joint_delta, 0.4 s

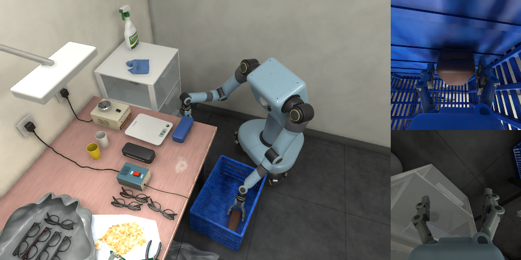R joints 40 25 99 26 -112 4, 540 -377 370, -1 -1 -100, 0 100 -1, 104. L joints 38 -1 31 -60 -26 92, 516 318 29, 43 36 -83, -64 77 0, 88. Torso joints 14. Camera 1113 885 1840, -30 -59 -75, -89 46 -1

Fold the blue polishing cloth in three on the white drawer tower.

L472500564559480433500
